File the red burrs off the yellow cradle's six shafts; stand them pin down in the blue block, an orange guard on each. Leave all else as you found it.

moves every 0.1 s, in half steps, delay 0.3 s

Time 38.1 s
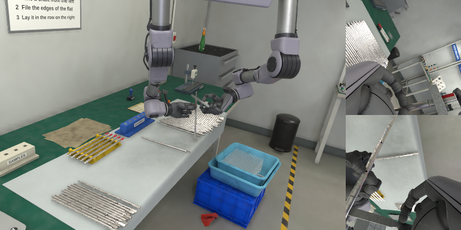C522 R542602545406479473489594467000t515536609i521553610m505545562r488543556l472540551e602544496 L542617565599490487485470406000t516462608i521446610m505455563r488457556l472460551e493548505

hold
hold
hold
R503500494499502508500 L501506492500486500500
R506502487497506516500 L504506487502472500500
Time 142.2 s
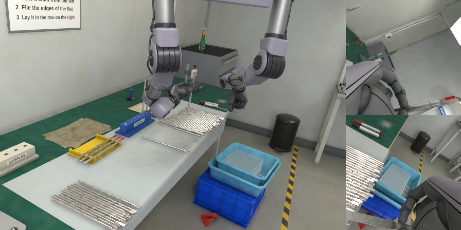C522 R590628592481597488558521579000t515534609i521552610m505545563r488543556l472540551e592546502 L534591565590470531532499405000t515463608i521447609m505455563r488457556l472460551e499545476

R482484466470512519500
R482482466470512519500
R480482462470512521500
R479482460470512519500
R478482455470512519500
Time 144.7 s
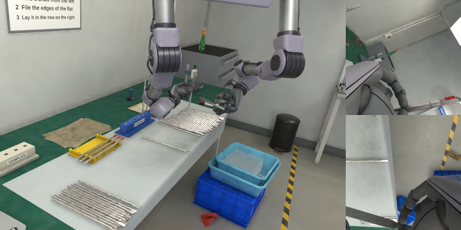C522 R555602534414501449516595474000t515534609i521552610m505545562r488543555l472540551e602541490 L534591565590470531532499405000t515463608i521447609m505455563r488457556l472460551e499545476

L500506500493516503500
L496508499489522504500
L494514499487528504500
L499530494485530505500
L510546492483530505500
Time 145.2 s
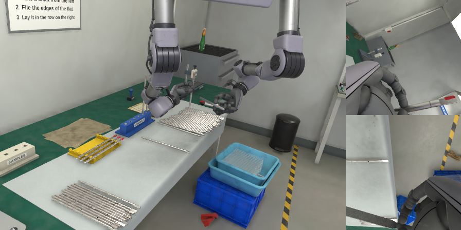C522 R555602534414501449516595474000t515534609i521552610m505545562r488543555l472540551e602541490 L534592565593472525525496403000t515463608i521447609m505455563r488457556l472460551e498546477

L521554484483526505500
L528554481485524505500
L528546479489522504500
L524538480489520504500
L515532486493514503500
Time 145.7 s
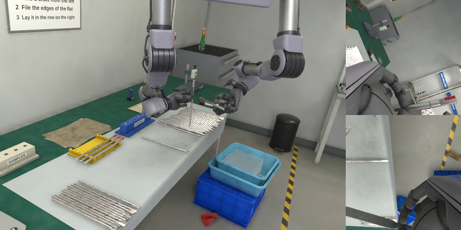C522 R555602534414501449516595474000t515534609i521552610m505545562r488543555l472540551e602541490 L536602562597478505501483402000t515463608i521447609m505455563r488457556l472460551e495547484

L508528491496508501500
L503520496
L500512498
L500506500
hold
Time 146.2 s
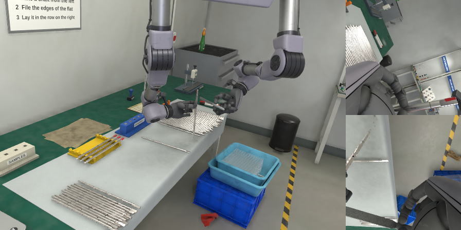C522 R555602534414501449516595474000t515534609i521552610m505545562r488543555l472540551e602541490 L541611558598479494489476404000t515463608i521446609m505455563r488457556l472460551e494548494

hold
hold
Rt504514493i499487490 L501502504500492502500t503489495i499512491
R500496500t504517491i499485488 L503504509498482502500t504486493i499514489
R500482500t504518491i499484488 L504506513496470499500
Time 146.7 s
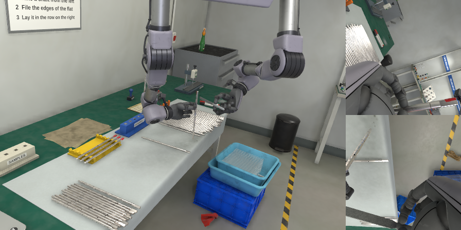C522 R555602534414501449516595474000t515534609i521552610m505545562r488543555l472540551e602541490 L541612557598480494489476404000t515463608i521446609m505455563r488457556l472460551e493549496

R498470502498502502500 L505506517494464499500t504484492i499516488
R483466515494510509500 L505506519494460499500
R467474527493518517500 L505508519496462499500
R455488537490524521500 L505510517496466501500
R452500538488526522500 L503512515496472501500
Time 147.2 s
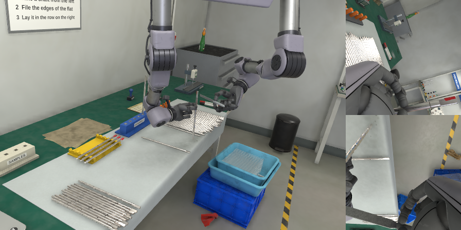C522 R555598534413500450515595473000t515534609i521552610m505545562r488543555l472540551e603541489 L541614561597480516510473404000t515462608i521447609m505455563r488457556l472460551e495548492

R455506537490524523500 L503516507
R462506530491522519500 L501518504500494500500
R471504523494516513500
R483504513497510508500 L499510494498500500500
R493502503
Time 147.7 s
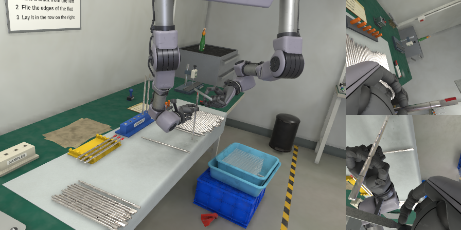C522 R543595544407479469491593464000t515534609i521552610m505545562r488543555l472540551e604543494 L542617566590481538532471410000t515462608i521447609m505455563r488457556l472460551e498548492

R498500500
hold
hold
hold
hold
R500500498
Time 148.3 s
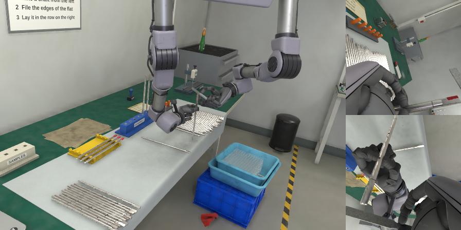C522 R540595547406474476484592463000t515534609i521552610m505545562r488543555l472540551e603543496 L542617566590480539532471410000t516463608i521447610m505455563r488457556l472460551e497548495

R501500496
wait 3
R498510510506506491500
R498520520511514482500
R496524524514518476500
R498522524514516476500
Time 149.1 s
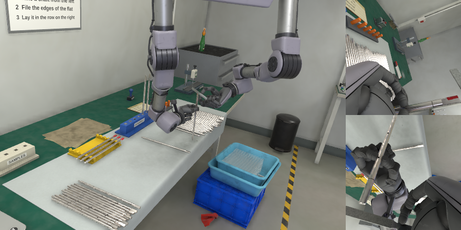C522 R540595546406474476485592463000t515534609i521552610m505545562r488543555l472540551e603543495 L542617566590480539532471410000t516463608i521447610m505455563r488457556l472460551e497548495

R504514525509510485500
R513504519503504494500 Lt501485492
R520500489500502498500
R522500455
R524504435
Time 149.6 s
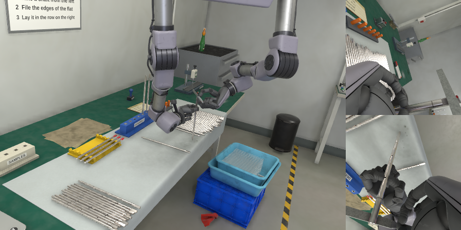C522 R539601553401492485496596474000t515534609i521552610m505545562r488543555l472540551e598542492 L542617566590480539532471410000t516463608i521447610m505455563r488457556l472460551e497548495

R522502445
R506500489
R488498534
R477498561
R480498555
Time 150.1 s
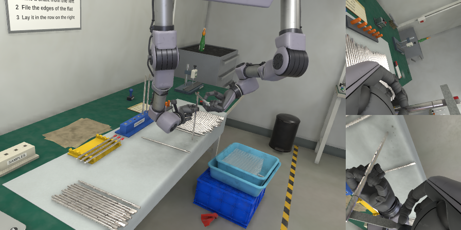C522 R545602544401493486497597474000t515534609i521552610m505545562r488543555l472540551e603539485 L542617566590480539532471410000t515463608i521447610m505455563r488457556l472460551e497548495

R498500512
R514502466
R524504435
R521502443
R504496487
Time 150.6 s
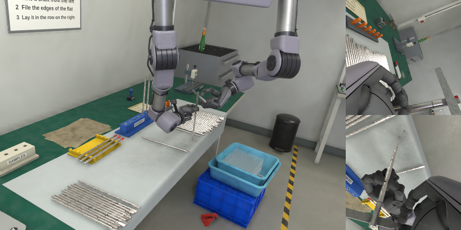C522 R541601553401493486497597474000t515534609i521552610m505545562r488543555l472540551e600542492 L542617567590480539532471410000t515463608i521447610m505455563r488457556l472460551e497548495

R490492533
R479490561
R480492555
R496496511
R512500466
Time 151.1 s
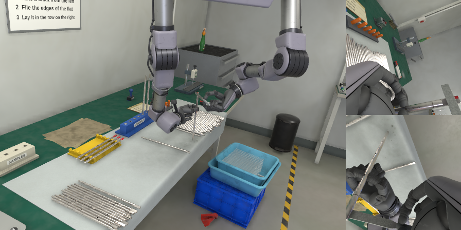C522 R544601547401493486497597474000t515534609i521552610m505545562r488543555l472540551e602540487 L542617566590480539532471410000t515463608i521447610m505455563r488457556l472460551e497548495

R524504435
R522504443
R506500489
R490498535
R477496561
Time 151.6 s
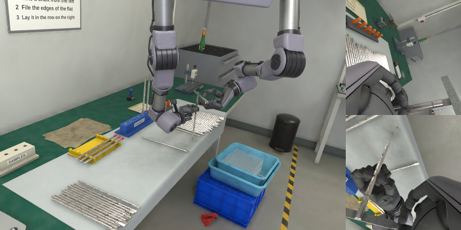C522 R544600546401493486497597474000t515534609i521552610m505545562r488543555l472540551e602539486 L542617566590480539532471410000t515463608i521447610m505455563r488457556l472460551e497548495

R478498557
R481500525
R483500495
R489488480
R495476483
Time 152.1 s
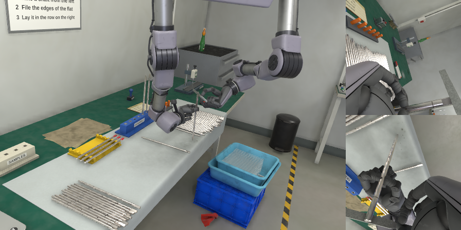C522 R541600554401493486497597474000t515534609i521552610m505545562r488543555l472540551e599542492 L542617566590480539532471410000t515463608i521447610m505455563r488457556l472460551e497548495

R497480491
hold
hold
hold
R507502493508500503500 Lt501486493i499515488
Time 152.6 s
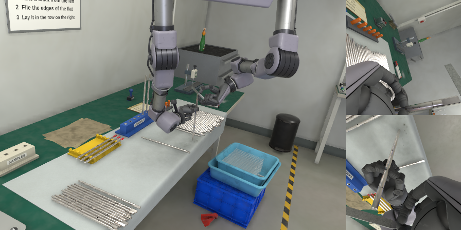C522 R539597551401493486497597474000t515534609i521552610m505545562r488543555l472540551e597541488 L542617566590480539532471410000t515463608i521447610m505455563r488457556l472460551e497548495

R515504486517502507500t504515492i499486489 L499504494t501487494i499514489
R524506478526502511500i499487490 L501492494t501488495i499513490
R527506474532504512500t504514493 L495476495t501489495
R528506470536504513500i499488491 L468458508496500497500t502490496i499512491
R527506472536504513500t503513494 L439450522494496497500
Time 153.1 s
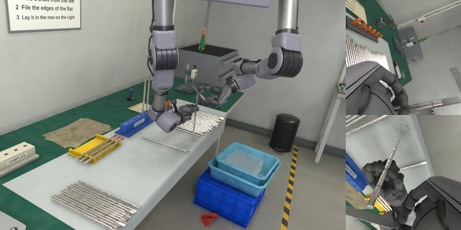C522 R540597549401491486494598482000t516534609i521552610m505545562r488543555l472540551e599540486 L542617566590481539532471410000t515463608i521447610m505455563r488457556l472460551e498548494

R525506474536504515500 L414448525493494495500
R527506474536504515500 L407450518492492488500
R527508474536504515500t503512494 L406452503493488481500
R527508474534504512500 L404458491494484475500
R525506476532504512500 L401478486491482472500
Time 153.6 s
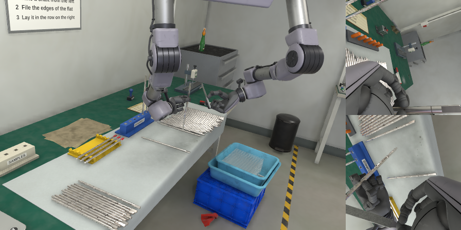C522 R548598542403483484480596518000t516534609i521552610m505545562r488543555l472540551e613533478 L526605570588479543534464413000t513462608i521447610m505455563r488457556l472460551e497546476

R522506480528502511500 L396496491489480472500
R517504487521502508500 L400514512484480479500
R510502492513502504500 L408520538482480489500t504491496i499511491
R505502495 L413520564479482494500
R502500500502500500500 L422512573480484500500
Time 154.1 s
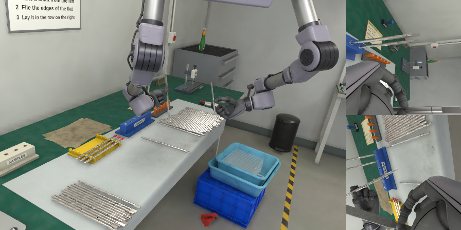C522 R554600536404478482472587541000t516534609i521552610m505545562r488543555l472540551e620530478 L502599569576466556536450421000t513462608i521447610m505455563r488457556l472460551e485544469

L427500578483486505500
R500500500 L430492575487484506500
L435486567491484506500
L445482559495484507500
L453480548497486506500
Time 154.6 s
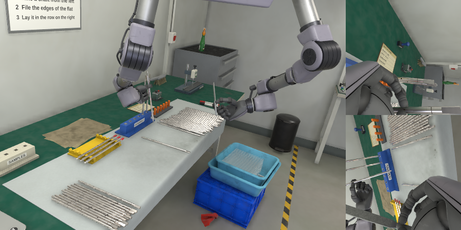C522 R555600535404477481471584545000t516534609i521552610m505545562r488543555l472540551e622530478 L481603586566476571545438436000t513462608i521447609m505455563r488457556l472460551e476545476

L460482540497488504500
L470492529497490504500
L480502521500492502500
L490510510
L495512503t505491497
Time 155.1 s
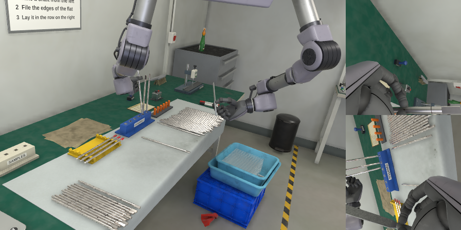C522 R555600535404477481471584545000t516534609i521552610m505545562r488543555l472540551e622530478 L467598600558481579555438445000t513462608i521447609m505455563r488457556l472460551e472546482

hold
hold
L500500500
hold
hold
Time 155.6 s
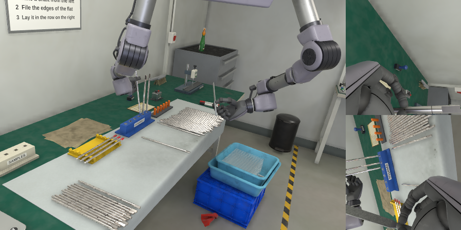C522 R555600535404477481471584545000t516534609i521552610m505545562r488543555l472540551e622530478 L465600601556482581557438446000t514463608i521447609m505455563r488457556l472460551e471547486

Ri499489492 L497504495
L496508491
L494508491
L496508491
L497504495
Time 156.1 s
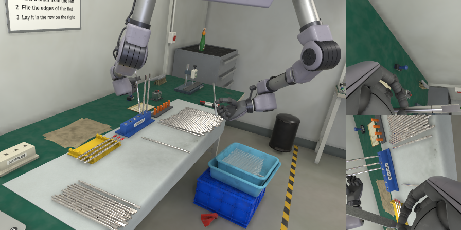C522 R555600535404477481471584545000t516534609i521552610m505545562r488543555l472540551e622530478 L465601601556482581557438446000t514463608i521447609m505455563r488457556l472460551e471547486

hold
hold
hold
L500504502
L500506502
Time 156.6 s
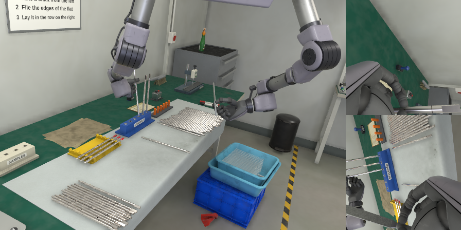C522 R555600535404477481471584545000t516534609i521552610m505545562r488543555l472540551e622530478 L464602599556482581557438446000t514463608i521447609m505455563r488457556l472460551e469546485

L500506502
L500508500
L502510498
L502508498
hold
L500502500
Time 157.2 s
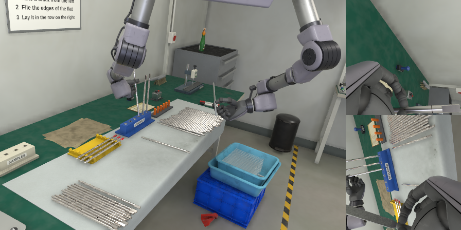C522 R555600535404477481471584545000t516534609i521552610m505545562r488543555l472540551e622530478 L464603600556482581557438446000t514463608i521447609m505455563r488457556l472460551e469546487

hold
hold
L504502499
L509504496500500502500
L512506492t505491497i499512491
L512506492
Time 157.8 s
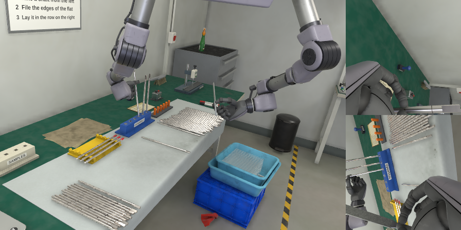C522 R555600535404477481471584545000t516534609i521552610m505545562r488543555l472540551e622530478 L464605599556482581557438446000t514463608i521447609m505455563r488457556l472460551e469546488

L514508490502500502500
L518508489
L523512486502500502500
L525516484501500504500
L521526485501500504500t506490496
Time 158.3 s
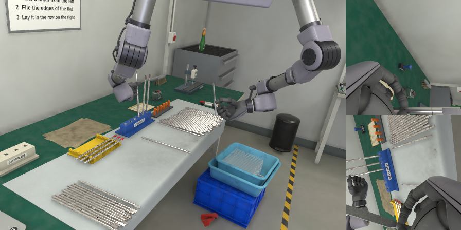C522 R555600535404477481471584545000t516534609i521552610m505545562r488543555l472540551e622530478 L467606598556482581558439446000t514463608i521447610m505455563r488457556l472460551e471547487

L514530490502500502500
L507526497
L502520498
hold
L500504500
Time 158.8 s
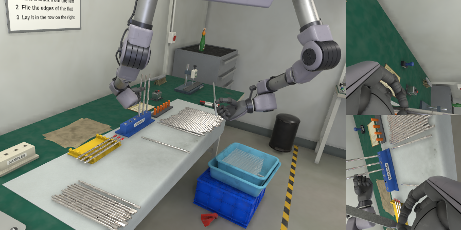C522 R555600535404477481471584545000t516534609i521552610m505545562r488543555l472540551e622530478 L472611594557483581560442445000t514463608i521447610m505455563r488457556l472460551e473547488

hold
hold
R500500500495496495500 L500502498500500498500t505493497i499509493
R500500498487492492500 L500504498503498496500t502497499i500503498
R500500498480488486500 L500504500503496496500t500501500i500499500
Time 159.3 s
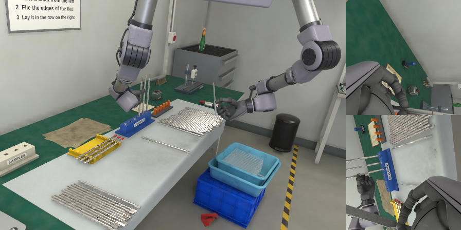C522 R555600535404477481471584545000t516534609i521552610m505545562r488543555l472540551e622530478 L472614595557482580560442445000t514463609i521447610m505455563r488457556l472460551e473547491

R500502498475484483500 L500502498503496496500
R500502500475484481500 L496504491t500501500i500499500
R498500500475484481500 L489506484t500501500i500499500
R498500500473484481500 L479510470498502502500t500503500i500497500
R498502500473484481500 L472514454493504505500t501507499i501491499m500501503r500501503l500501502
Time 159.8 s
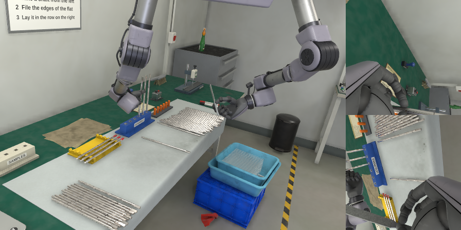C522 R555600535404485474478594527000t516534609i521552610m505545562r488543555l472540551e620531478 L472614594555479581560442445000t513465609i522445610m505455563r488457556l472460551e472547493

R498502500473484481500 L470518450484506511500m500501507r500502506l501502505
R500502500473484481500 L472522450475510516500t502503500m500502507r500503507l501502506
R500502500473484481500 L473526446468512519500m500500507r500501506l500501505
R498502500475484481500 L470528440468512519500m500500505r500501504l500500504
R498502500477484484500 L467530433468510521500l500500502
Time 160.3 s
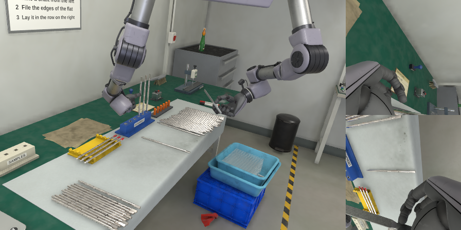C522 R555601534407494465492600504000t516534609i521552610m505545562r488543555l472540551e615534480 L467618584558489581561441448009t514471608i522437609m505456568r488459560l473462554e469546487

R498500500480486486500 L468530431468512521500
R500500500486490489500 L469528433468512519500r500500501
R500502500491494492500 L469528437468512519500l500500501
R500502500494496497500 L471526446468510521500
R500500500498498500500 L474524453468510521500
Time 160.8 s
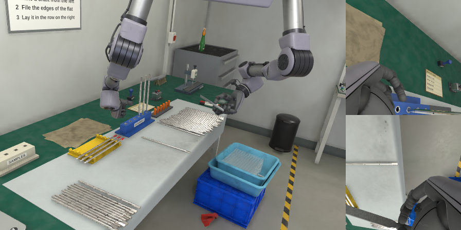C522 R555602534411499454508598482000t516534609i521552610m505545562r488543555l472540551e606539487 L458627566566525571567438459009t515470609i522436609m505457574r489460565l473462559e468542470

L477524457468510521500
L480526462468510519500
L484526467468510521500
L485526471468510521500
L485524473468510521500
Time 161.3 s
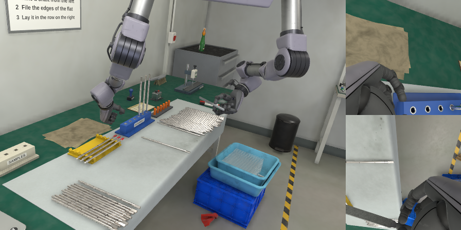C522 R555602534412499452510597480000t516534609i521552610m505545562r488543555l472540551e605540488 L451635553565554553574440469009t515470609i522436609m505457574r489460566l473462560e471541465

L486522475468510521500
L488520477468510521500
L489520480468510521500
L491518482468510521500
L491516482468510519500
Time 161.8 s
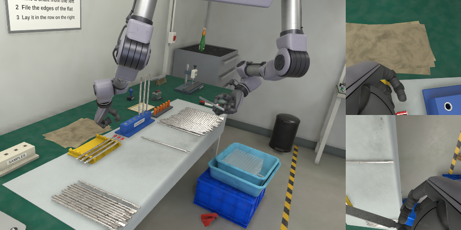C522 R555602534412499452510597480000t516534609i521552610m505545562r488543555l472540551e605540488 L447641546558575531581446478009t515470609i522436609m505457574r489460566l473462560e474543468

L493512482466510518500
L493508484466512518500
L496504489471510515500
L497502491473508513500
L499500494480506511500
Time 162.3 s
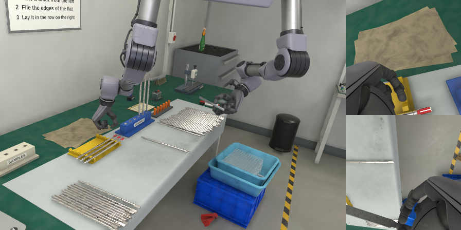C522 R555602534412499452510597480000t516534609i521552610m505545562r488543555l472540551e605540488 L444645539544590499589456485009t515470609i522436609m505457574r489460566l473462560e480546476

L499500496487504506500
L498500498493502503500
L500500500
hold
hold
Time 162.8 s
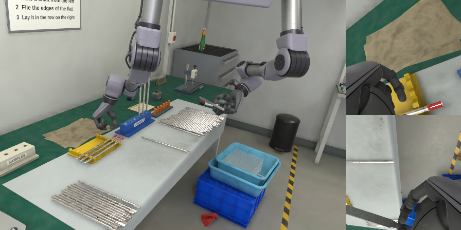C522 R555602534412499452510597480000t516534609i521552610m505545562r488543555l472540551e605540488 L443646537537591483591461487009t515470609i522436609m505457574r489460566l473462560e482547481

hold
hold
R500500502
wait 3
L495512493t500498500i500503501
L493524484t500498499i500501500l500500499
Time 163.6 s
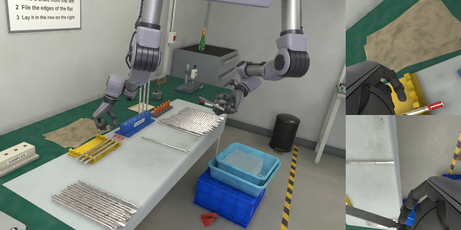C522 R555602534412499452510597480000t516534609i521552610m505545562r488543555l472540551e605540488 L443646537537591483591461487009t515470609i522436609m505457574r489460566l473462560e482547481

L490536476t501495498i500505498m500500498r500499498l500500498
L489544472t500501500i500501500m500500501r500499500l500501500
L494542479t501498499i500504499m500500499r500500499l500500499
L502532488t500502501i500499501m500500501r500501501l500500501
L507522495t500499500i500501500
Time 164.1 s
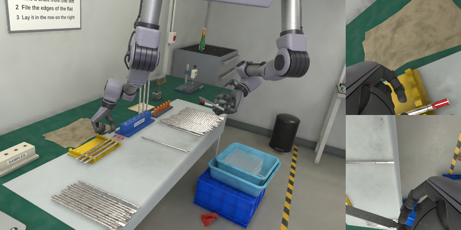C522 R555602534412499452510597480000t516534609i521552610m505545562r488543555l472540551e605540488 L442651533537591483591461487004t516467607i522439608m505457573r489460565l473462559e481547482

L507516497t499500501i500498501m500500501r500500501
L504508499
hold
hold
hold
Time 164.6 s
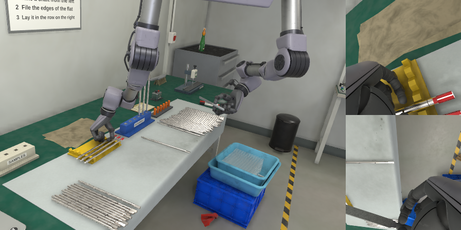C522 R555602534412499452510597480000t516534609i521552610m505545562r488543555l472540551e605540488 L442658531537591483591461487004t516468608i522440609m505457574r489460566l473462559e480548486

hold
hold
hold
L500502498
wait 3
Lt500496500i499503500
Lt500495500i499505500
hold
Rt502512494 Lt500501500i499505500
Li499505500
Lt501500499i500501500
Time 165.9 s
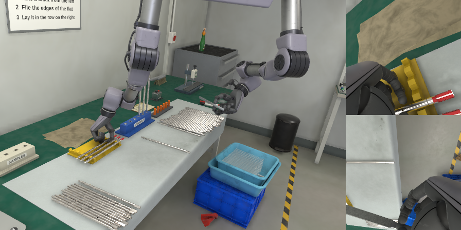C522 R555602534412499452510597480000t516534609i521552610m505545562r488543555l472540551e605540488 L443658530537591483591461487001t515466609i522442609m505457574r489460566l473462559e480548486

Lt502492497i500504497m500500499r500500498l500500499
R500500500 Lt502485493i499509493m500500497r500500497l500500497
Lt502483491i499513490
Li499513491m500500497r500500497
Lt503485492i499514491m500500497r500500497l500500498
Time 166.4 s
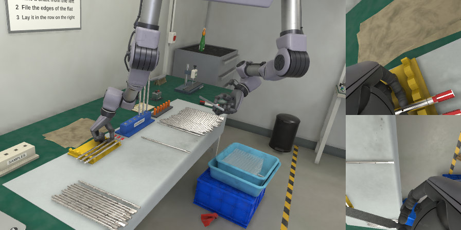C522 R555602534412499452510597480000t515534609i521552610m505545562r488543555l472540551e605540488 L443658530537591483591461487000t515466608i522446609m505457574r489460566l473462559e480548486

Lt503485493m500500497l500500498
L500494500m500500497r500500497l500500498
L500484500m500500497l500500498
L500472500
L500464502502502498500m500500497r500499497l500499498
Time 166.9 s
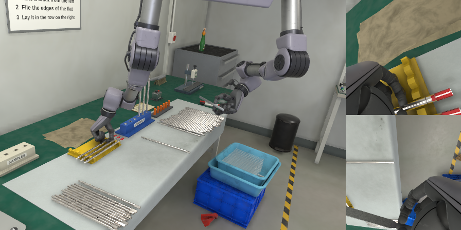C522 R555602534412499452510597480000t515534609i521552610m505545562r488543555l472540551e605540488 L443659530537591483591461487000t514463607i521446608m505457569r489460561l473462555e480548486

L512450502507504493500
L531430506515508482500
L551422511521510475500t504486493m500499498r500499499l500499498
L562428517521512471500
L569438523522512469500
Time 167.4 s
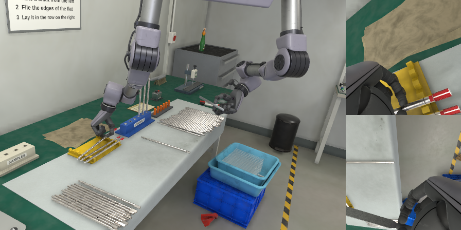C522 R555602534412499452510597480000t515534609i521552610m505545562r488543555l472540551e605540488 L444651531538591484590460485000t514462607i521446609m505456565r488459557l473461553e481547479

L575446526522512469500
L578452528522512469500
L580456531522512469500
L579460533522512469500t507486492r500499499l500499500
L579460533522512467500
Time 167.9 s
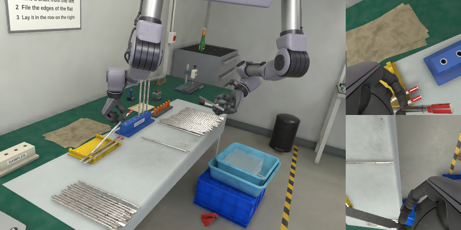C522 R555602534412499452510597480000t515534609i521552610m505545562r488543555l472540551e605540488 L460633536557582496577444468000t512462607i521447608m505455563r488458556l472461551e484542463

L579462535522510467500
L577462534524510470500
L577464536524510470500
L577464536524510470500
L572466538526510470500
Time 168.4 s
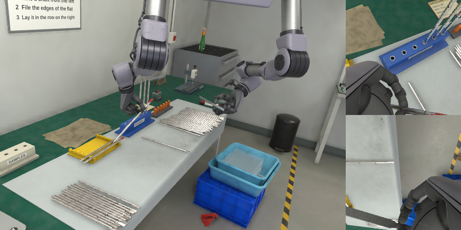C522 R555602534412499452510597480000t515534609i521552610m505545562r488543555l472540551e605540488 L482621544577564503556435449000t511462607i521447608m505455563r488457555l472460551e488541461

L571468535526508470500
L571472533525508472500
L571474533525508472500t508486493
L569476535525508472500
L569480535525508472500
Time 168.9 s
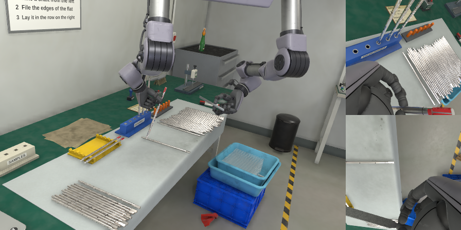C522 R555602534412499452510597480000t515534609i521552610m505545562r488543555l472540551e605540488 L501611553591541507534437431000t512462607i521447608m505455563r488457555l472460551e493542463

L572488531525510472500
L570496527525510472500
L573506523525508472500
L574516517525508474500
L569524510522506478500
